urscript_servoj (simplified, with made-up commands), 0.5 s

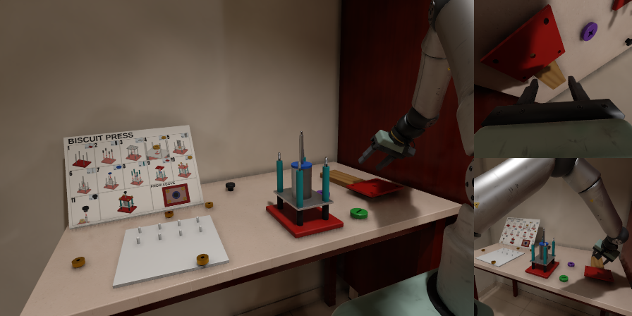R joints 40 46 -4 89 63 42 -67, 601 -346 108, 60 21 -77, 24 87 43, 61. Torso joints 518. Base. Camera -114 386 387, 92 -31 -24, -34 -94 -6
servoj([0.7000, 0.7970, -0.0651, 1.5602, 1.0929, 0.7415, -1.1719])
rq_move(114)
set_torso([0.518])
set_base([0.000, 0.000, 0.0000])

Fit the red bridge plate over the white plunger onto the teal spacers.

servoj([0.8531, 0.7813, 0.0033, 1.6811, 1.2933, 0.8666, -1.0743])
